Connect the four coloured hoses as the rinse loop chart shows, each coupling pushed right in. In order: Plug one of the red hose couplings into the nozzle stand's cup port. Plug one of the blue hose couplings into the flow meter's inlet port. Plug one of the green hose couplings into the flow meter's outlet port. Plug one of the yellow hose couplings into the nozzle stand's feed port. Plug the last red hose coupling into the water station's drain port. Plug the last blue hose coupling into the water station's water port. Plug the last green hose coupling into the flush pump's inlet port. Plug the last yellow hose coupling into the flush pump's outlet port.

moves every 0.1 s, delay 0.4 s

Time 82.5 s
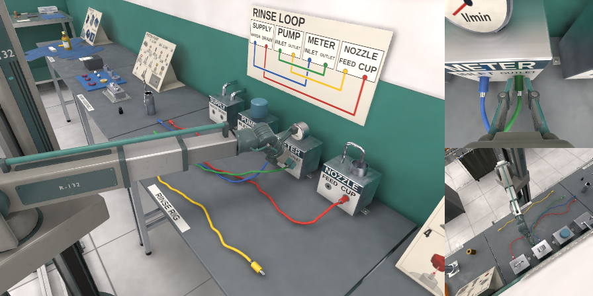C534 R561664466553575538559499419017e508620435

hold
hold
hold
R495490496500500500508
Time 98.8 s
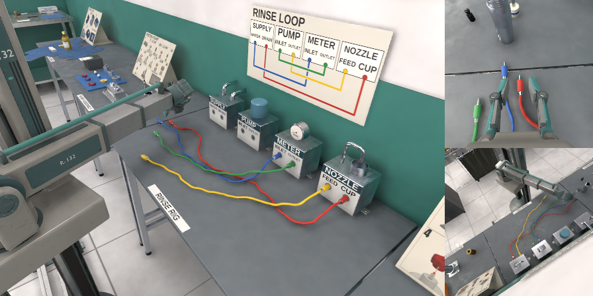C534 R436663568462573556583500556039e445620515

R501521501500497500500
R501528501500497500500
R501527502500497500500
R501521501
R500516500
R500510500
R500506500
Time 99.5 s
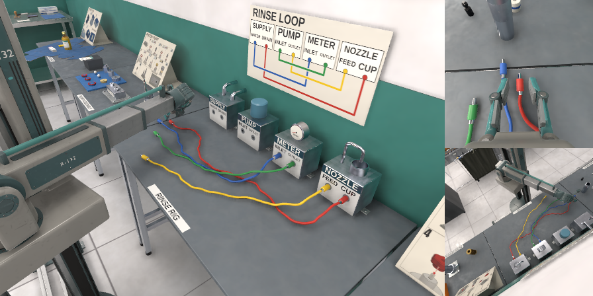C534 R436668568460573555582500558039e446625516

R500503500
hold
R500500500500500500462
R500500500
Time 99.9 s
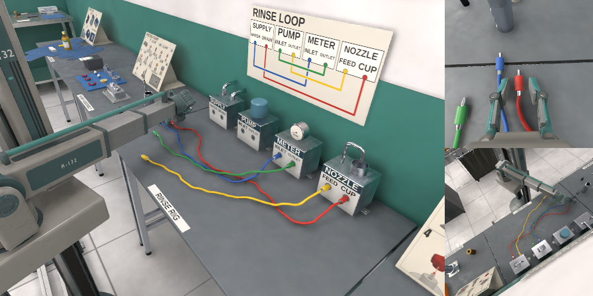C534 R436675568460573555581500559039e446631516

hold
hold
hold
hold
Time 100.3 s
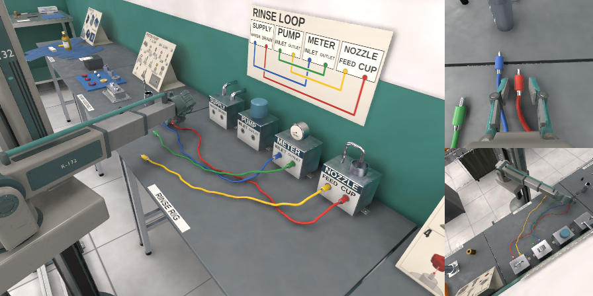C534 R436675568460573555581500559038e446631516

R500498500
R501489499
R501478498
R502466497
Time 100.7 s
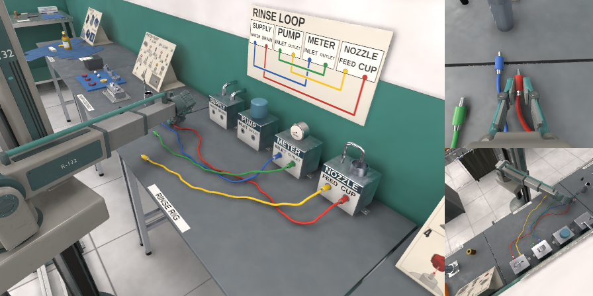C534 R436675568460573555581500559017e446631516

R502460497
R502470497
hold
hold
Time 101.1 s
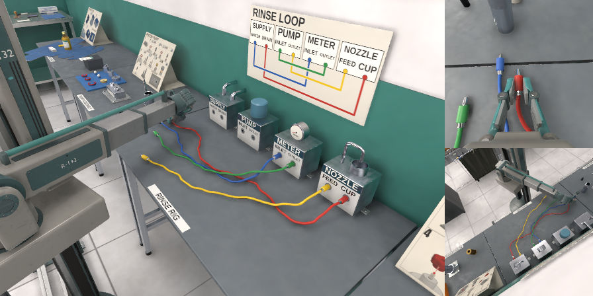C534 R437672568460573555581500559016e446628516

hold
hold
R510500498500505500500
R520500495500511500500
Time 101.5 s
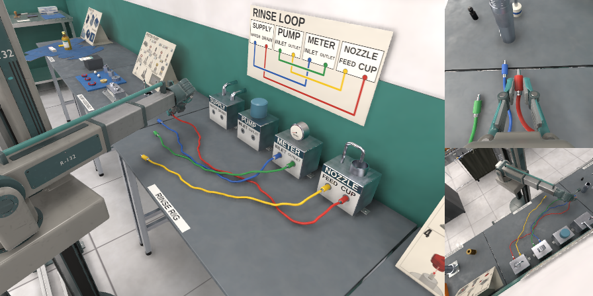C534 R437661567460574555581500559016e447619515

R527500492500521500500
R528500491500528499500
R528500490500533499500
R528499490500534499500
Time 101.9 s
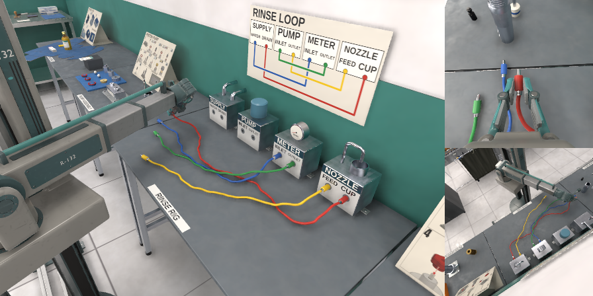C534 R439662567461573556582501557016e447619515

R528499489501535500500
R527499489501535500500
R526500488500535499500
R526500487500535499500
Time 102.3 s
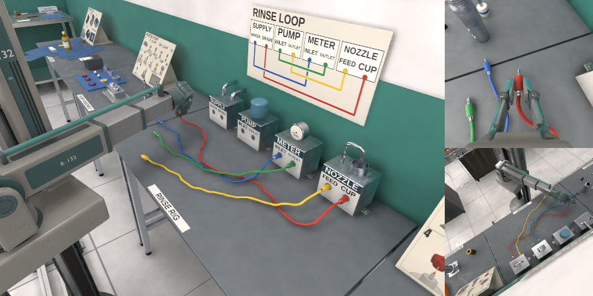C534 R449662564482574565596500526016e446619507

R526500487500535499500
R526500486500535500500
R526501487500534500500
R527501487500534500500
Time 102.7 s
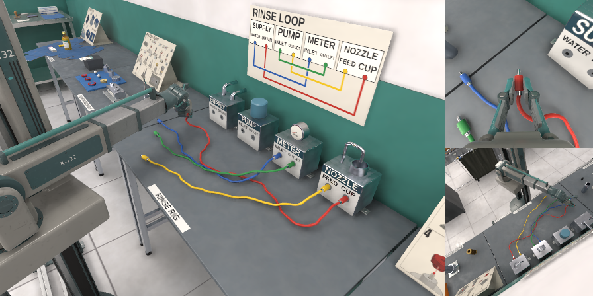C534 R459661560511573567599500484016e440619501

R531503487500534500500
R534504489499532500500
R537506495499523500500
R536506502
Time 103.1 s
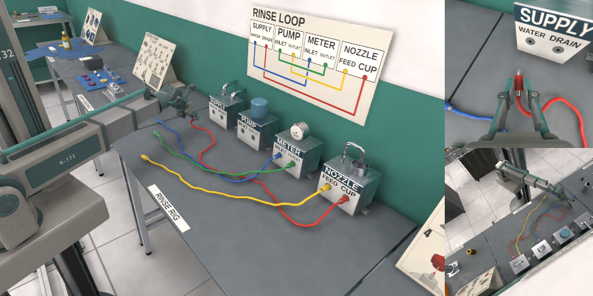C534 R468662555537573557584501445016e434619501

R529504507500504500500
R520502508
R511501507
R507500505
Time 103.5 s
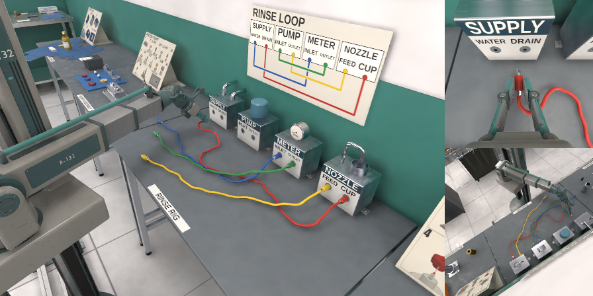C534 R480663552554574541560500420016e435620506

R504500503
hold
hold
hold
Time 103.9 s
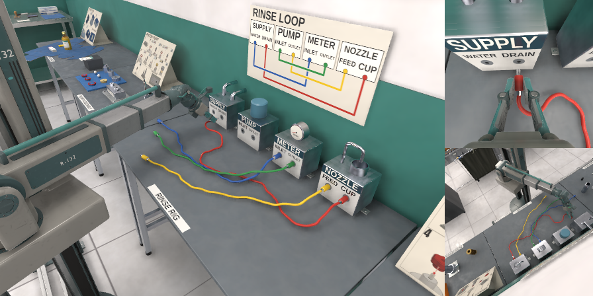C534 R487664554554574540559500419016e442621510

R500500500
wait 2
R503500501
R506500502
R508500504
R508500505
R509500506
R509500506
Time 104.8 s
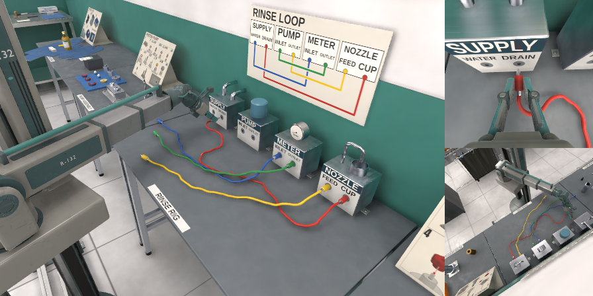C534 R488664555554574540559500419016e444621511

R507500505
R504500503
hold
hold
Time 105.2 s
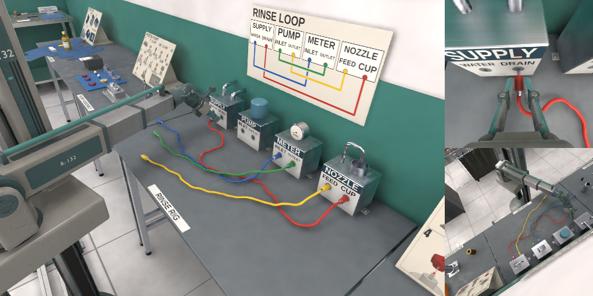C534 R491664557554574540559500419016e446621513

R505500503
R508500506
R511500507
R511500508
R510500507
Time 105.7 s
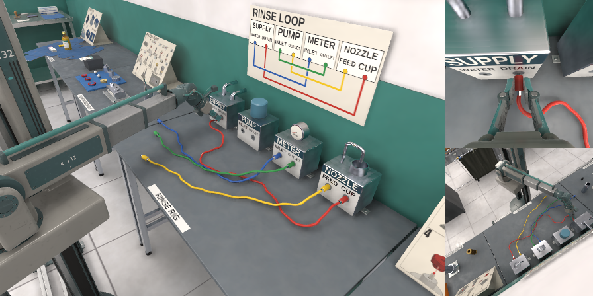C534 R492664558554574540559500419016e448621514

hold
hold
R503500502501500498500
R499500499
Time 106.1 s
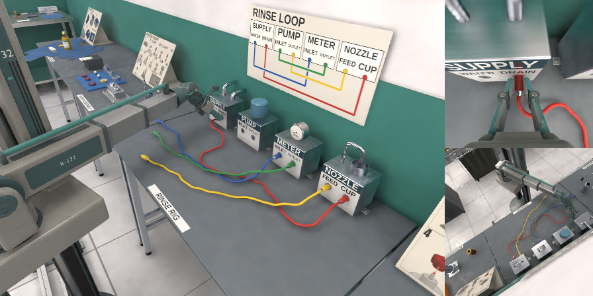C534 R494664559554575540559500419016e450621515

R498500498
hold
hold
R499500498500500500514
hold
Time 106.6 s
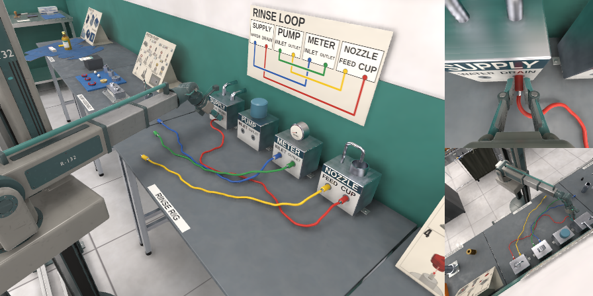C534 R494664559554574540559500419016e449621515

hold
hold
hold
hold
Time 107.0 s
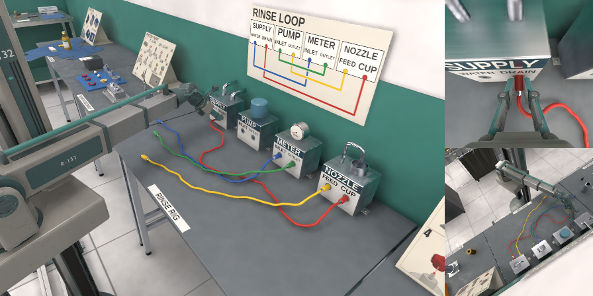C534 R494664559555573540559500419017e449621515

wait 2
R494490496500500500508
R487480492500499500500
R474470490500494500500
R463468492500488500500
R457475497500479500500
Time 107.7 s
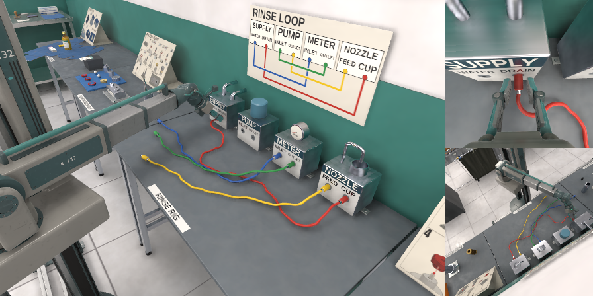C534 R493664558555574540559500419031e449621514

R457485502500472500500
R459494506500467500500
R460498509500466500500
R459500510500465500500
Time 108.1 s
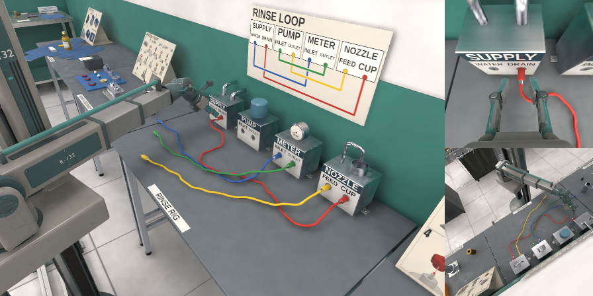C534 R486655555552574543564500423039e443614510

R459501510500465500500
R459503509500465501500
R459504509500465501500
R459505509501465501500
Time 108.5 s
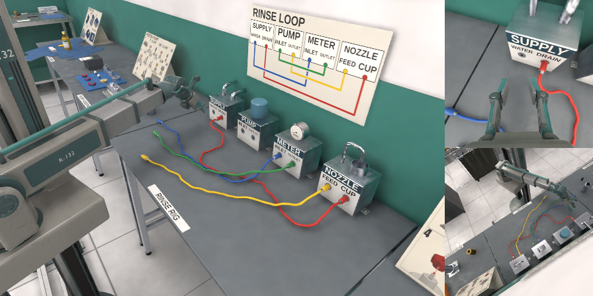C534 R471651557533574559587500451039e438610502

R459506508501465501500
R459507508500465501500
R459509508500465500500
R457512509500465500500
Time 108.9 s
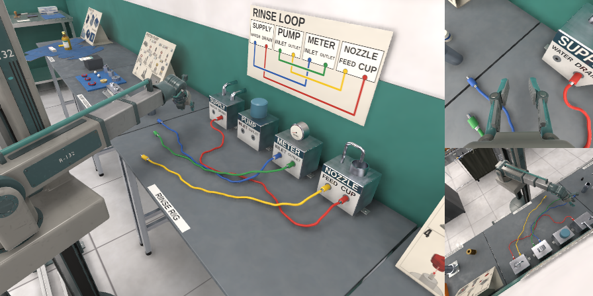C534 R456652560506574567600500491039e439611501

R456515510500468500500
R459516513500477501500
R466516515500487501500
R475514515
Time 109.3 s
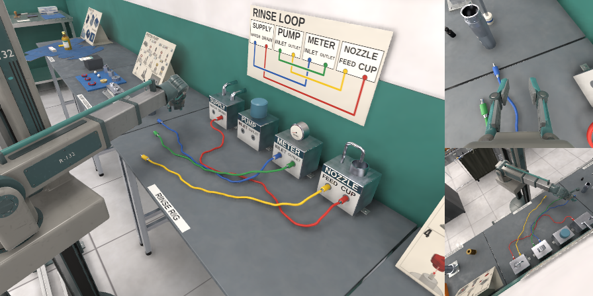C534 R441654563478574564595500533039e440613505

R484511512
R491507508
R495504505
hold
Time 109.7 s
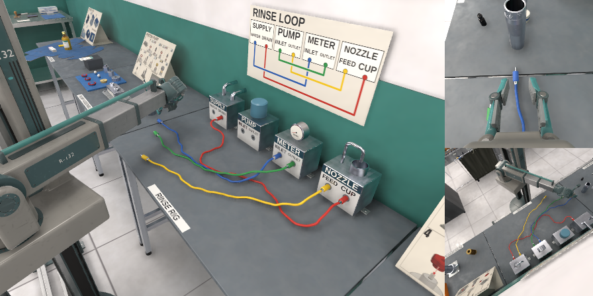C534 R427660567459573554580500560039e437617514

hold
hold
R500511501499500499500
R500521501
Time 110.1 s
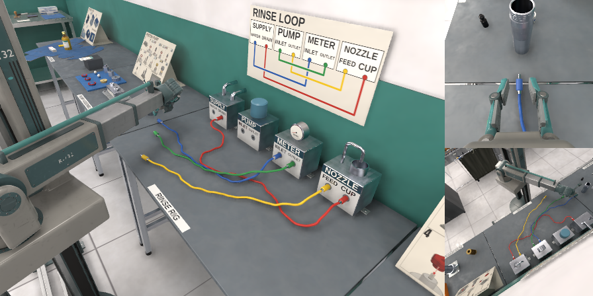C534 R422663571459573554579500561039e434620518

R499528502499501499500
R499526501
R499520500
R500515500
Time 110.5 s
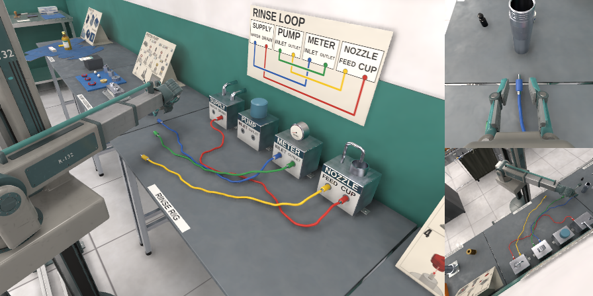C534 R422665571459574554579500561039e434621518

R500509500
R500506500
hold
hold
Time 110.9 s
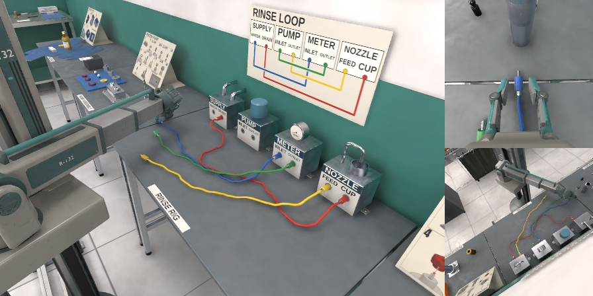C534 R422673571460574554580500560039e433628519

hold
R500500500500500500462
hold
hold
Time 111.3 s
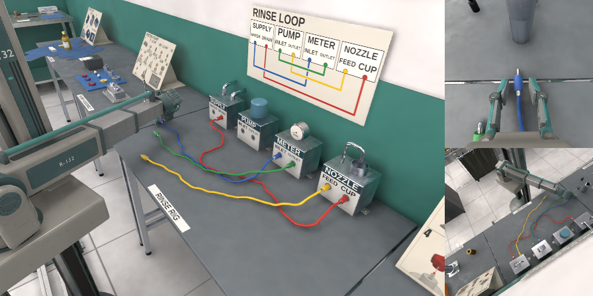C534 R422675571460574554580500560039e433631519

hold
hold
hold
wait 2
R500495499
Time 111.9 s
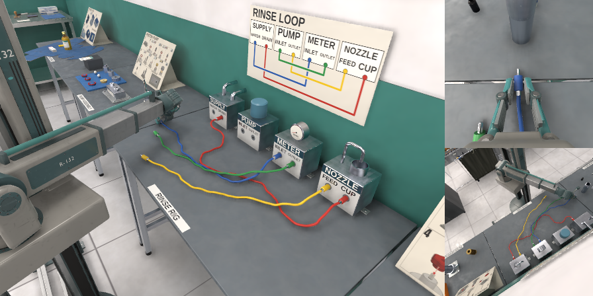C534 R422675571460574554580500560017e433631519

R501484499
R502471498
R503461497
R502464497
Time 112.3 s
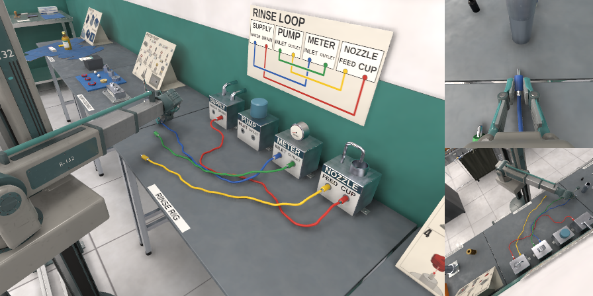C534 R422675571460574554580500560017e433631519

R501478498
hold
hold
hold
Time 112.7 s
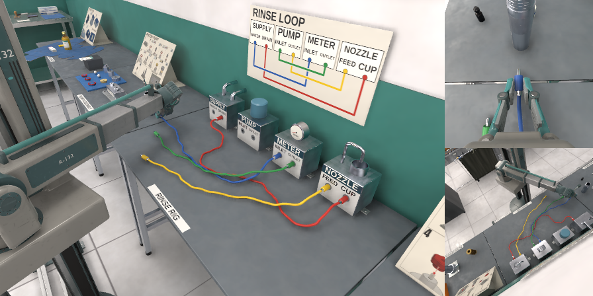C534 R423665571460575553580500560017e433623518

R511497500500505500500
R521495500500511500500
R530494499500521500500
R531495498500528500500
R530496498500533500500
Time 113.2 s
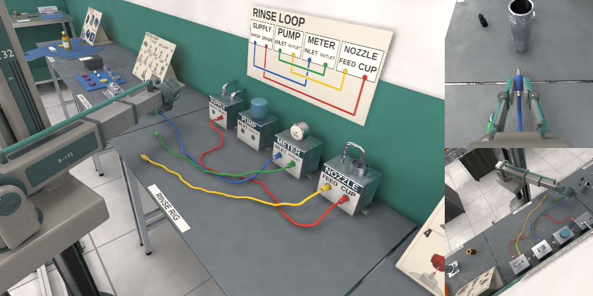C534 R423662570460574553580500560017e434619518

R530496497500534499500
R531497496500535499500
R531497496501535499500
R531498495501535499500
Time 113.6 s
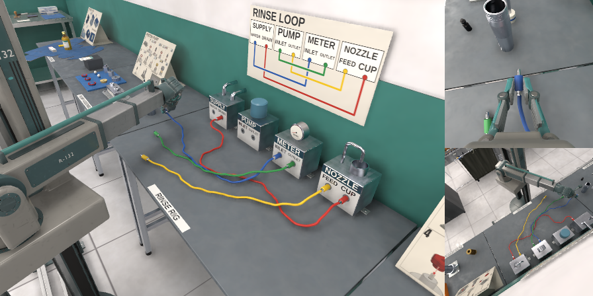C534 R431660570472574560591500542017e435617514

R530498495501535500500
R530499494500535500500
R531499494500535500500
R531500494500535499500
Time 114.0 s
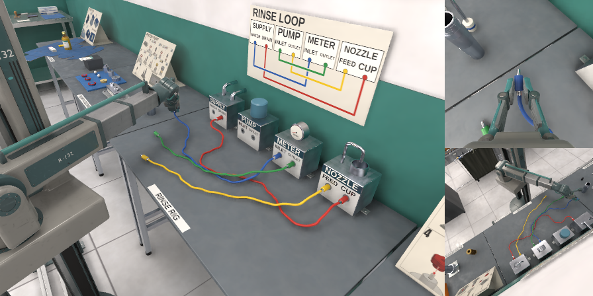C534 R442659569499574567600500501017e431616509

R531502495500535499500
R533506495500535499500
R536510496500533499500
R537514500500523499500
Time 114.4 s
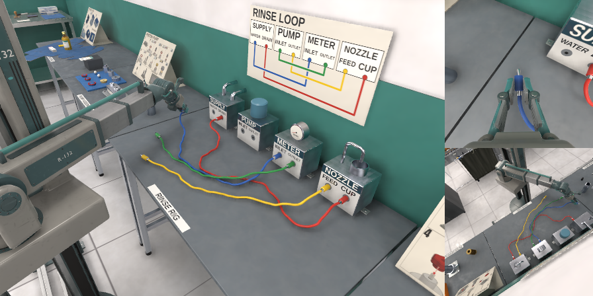C534 R453658567527574562591500460017e427616510

R535514506500512500500
R528510508
R520505509
R511502507
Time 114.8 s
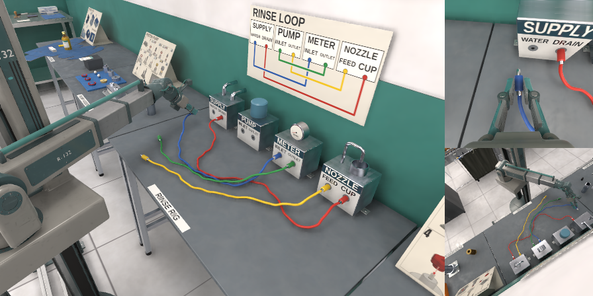C534 R465660565550574545567500426017e426618517

R506501505
R503500503
R502500502
hold
